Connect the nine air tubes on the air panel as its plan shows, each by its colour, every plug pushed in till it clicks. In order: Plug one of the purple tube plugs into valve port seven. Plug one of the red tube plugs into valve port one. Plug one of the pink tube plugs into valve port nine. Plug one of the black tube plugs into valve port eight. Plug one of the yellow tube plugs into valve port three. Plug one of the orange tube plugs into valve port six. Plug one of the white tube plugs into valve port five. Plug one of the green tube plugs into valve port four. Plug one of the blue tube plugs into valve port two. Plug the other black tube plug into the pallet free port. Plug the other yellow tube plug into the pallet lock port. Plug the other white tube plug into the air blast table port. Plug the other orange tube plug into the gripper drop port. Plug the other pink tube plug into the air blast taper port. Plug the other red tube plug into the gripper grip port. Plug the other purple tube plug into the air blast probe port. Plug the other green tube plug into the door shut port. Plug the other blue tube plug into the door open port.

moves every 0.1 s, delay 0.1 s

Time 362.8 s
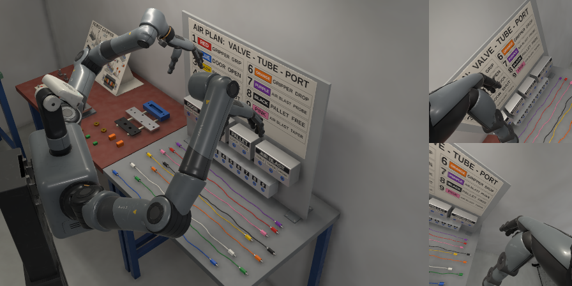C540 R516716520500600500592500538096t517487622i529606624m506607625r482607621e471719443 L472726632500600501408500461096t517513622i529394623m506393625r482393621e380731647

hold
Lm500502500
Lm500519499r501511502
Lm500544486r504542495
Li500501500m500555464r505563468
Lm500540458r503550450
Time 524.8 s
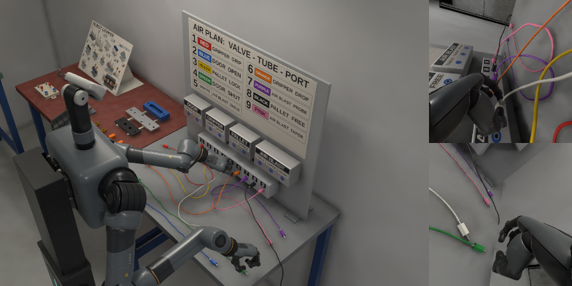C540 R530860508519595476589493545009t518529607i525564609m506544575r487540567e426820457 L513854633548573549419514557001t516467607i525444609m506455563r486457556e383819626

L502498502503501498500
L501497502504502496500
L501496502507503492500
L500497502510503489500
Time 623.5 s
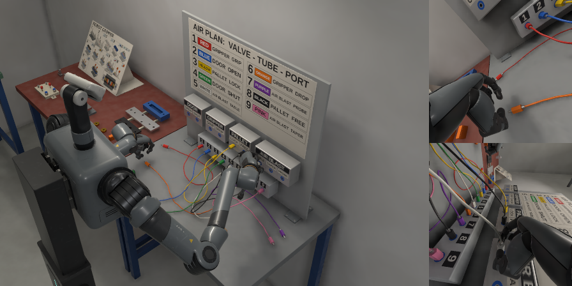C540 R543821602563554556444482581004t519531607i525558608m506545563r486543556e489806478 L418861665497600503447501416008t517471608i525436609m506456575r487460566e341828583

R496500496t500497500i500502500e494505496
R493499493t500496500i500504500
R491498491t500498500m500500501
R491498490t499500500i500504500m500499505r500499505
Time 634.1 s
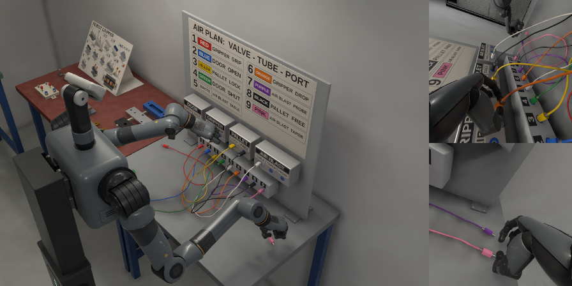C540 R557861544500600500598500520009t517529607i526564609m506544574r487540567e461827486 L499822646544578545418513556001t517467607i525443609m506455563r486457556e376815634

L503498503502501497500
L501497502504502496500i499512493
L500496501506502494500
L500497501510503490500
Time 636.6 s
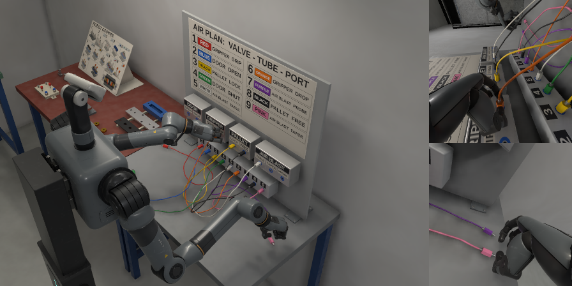C540 R557861544500600501598500520009t517529607i526564609m506544574r487540567e461827486 L503820648563553557426517565002t518468607i525443609m506455563r486457556e371818630

L498501499t500502500i500498500
L495500496t500503500i500498500
L491499493t500504500i501494499m500501504r500502504
L489499491t500502500m500502507r500503506
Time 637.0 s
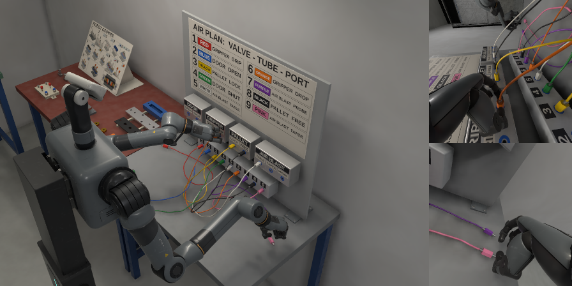C540 R557861544500600500598500520009t517529607i526564609m506544574r487540567e461827486 L502820648563553557426517565006t518470608i525440610m506455563r486457556e370819629

L489500492i500497500m500502507r500502507
L491500493m500500506r500501506
L495500496m500499505
Lr500500502
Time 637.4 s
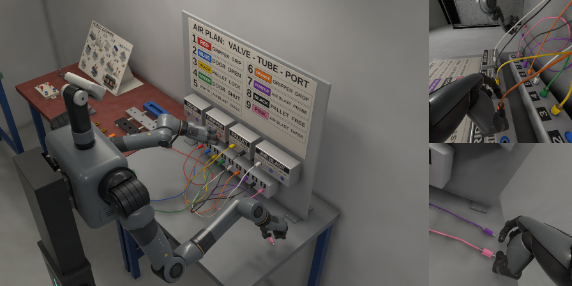C540 R557861544500600501598500520009t517529607i526564609m506544574r487540567e461827486 L497819645563553557426518565009t518472608i526435609m506457571r487460564e366820627

Lr500500501
hold
R500500500t500497500i500503499 Lt500497500i500503500
R499503501500501500500 Lt500495500i500505500
R498508503500503501500i500502500 L500500499i500505500
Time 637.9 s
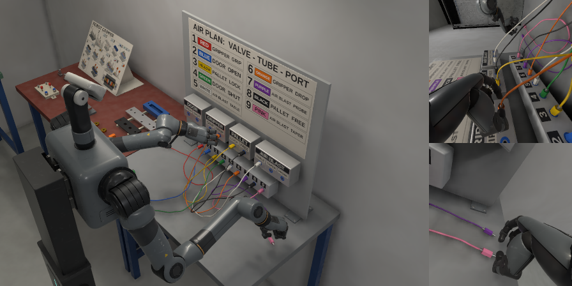C540 R557861544500600500598500520010t517528607i526565609m506544574r487540567e461827486 L497819644563553557426517565009t518472608i525436609m506456575r487460566e365820627

R497515505499505501500 Li500506500
R497520506499505500500
R498519504500503500500 Lt500498500
R499515502500502500500 L501500500t500498500
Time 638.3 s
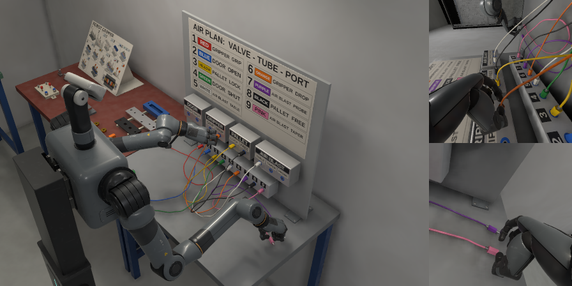C540 R556867546500600500599501514013t517526607i526567609m506544574r487540567e460828489 L497819644563553557426517565001t518467608i525443609m506456575r487460566e366820627

R499513500 Lt500497500
R499511500 L502500501t500499499i500502499
R500508500 L504500503t500498500i500500499
R500505500 L505500505i500499500
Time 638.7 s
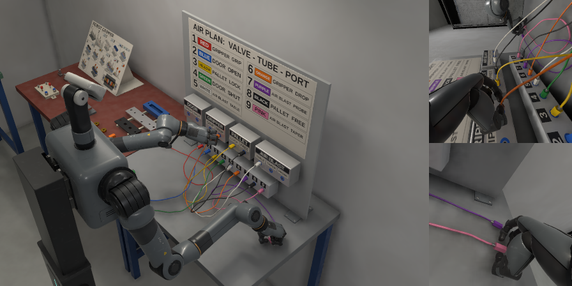C540 R555873546499600500599501512013t517526607i526567609m506544574r487540567e459828490 L498819644563553557426517565000t518465608i525444609m506456575r487460566e366820627

Ri500501500 L506501506
L507501509t499500501
L508502510t498502501i500501500
L509503512t499500500i500503499m500500499r500500499
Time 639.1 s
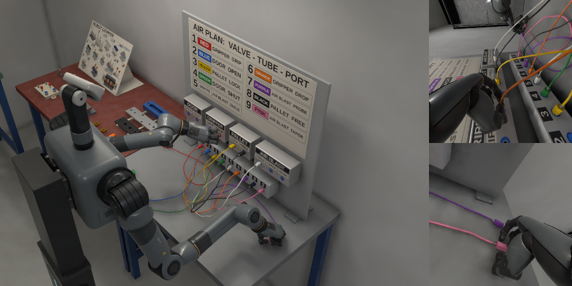C540 R555874546500600500599500512013t517526607i526567608m506544574r487540567e459828490 L499819646563553557426518565000t519463606i525443609m506456575r487460566e368819628

Ri500501501 Lt499497499i499505498m500500497r500500497
Ri500501501 L506503509t500493499i500507497
Lt500491498i499509496m500500497r500500497
Lm500500497r500500497
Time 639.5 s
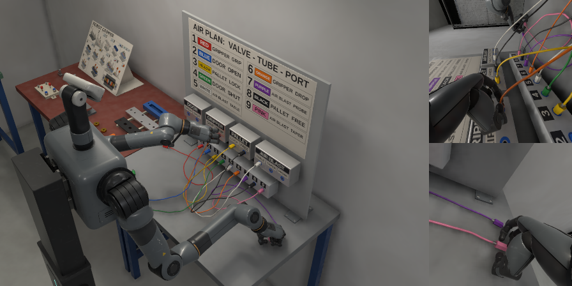C540 R555874546500600500599500512013t517526607i526567609m506544574r487540567e459828490 L500819646563553557426518565000t519463605i525444607m506456572r487460564e368819629

Rt500503500i500498500
Rt500505500i500495500 L505502508t500495499i500505497m500501500r500499500
L505502507t499503501i500498500m500500503r500500503
R502503502i500496500 L503501504t499508502i501493501m500500505r500500505
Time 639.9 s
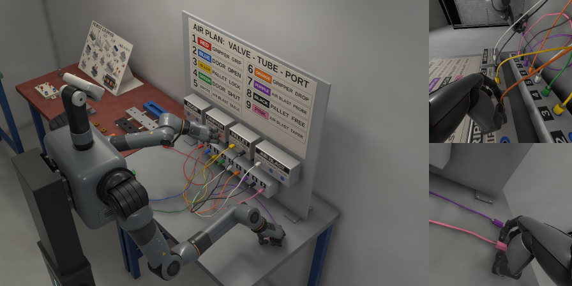C540 R555874546500600500599500512010t518528607i526565608m506544574r487540567e459828490 L500819646563553557426518565000t519463605i525444608m506456570r487460561e368819629

Ri500496500 L501499501t498509503i501492502
Ri500496501 L497494496498500502500t498510504i501492503
Rt500502501i500496501 L492488492495499504500t499504501i501493502m500500501r500500501
Rt500499500i500501500 L485482487492496507500i500499500
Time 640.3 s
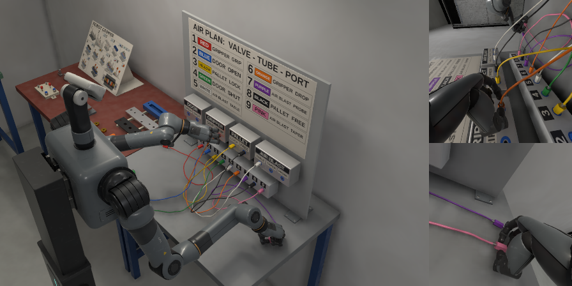C540 R556874546500600500599500512005t517530607i525559608m506544574r487540567e459828490 L499818646562555556426518564009t517472608i526436609m506456574r487460566e368818629

Rt501502499i500499499m500500498r500500498 L480478483489493509500t500499500
Rm500500497r500500497 L474480486487488510500t500499500
Rt501503499i500496499m500500497r500500497 L468487494487482510500i500501500
Rm500500497r500500497 L462496509487477507500
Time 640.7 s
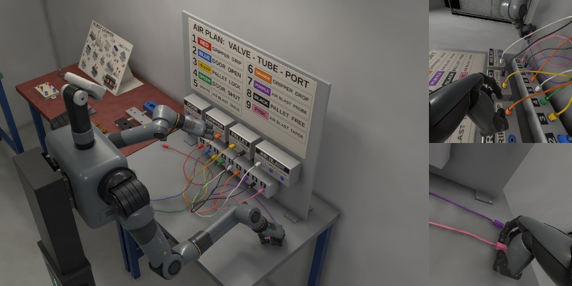C540 R556874546500600500599500512004t518531606i525559608m506544572r487540564e459828490 L488810640546571553415517550009t517472608i526435609m506456575r487460567e368820627

R499502500499500500500t500503499m500500497r500500497 L459505521487473505500e489513479
R499502500496497497500t500504500m500500497r500500497 L458510529488470504500
R499501501491494493500m500500497r500500497 L457512533489469503500
R500501501487491489500 L456513536489468503500
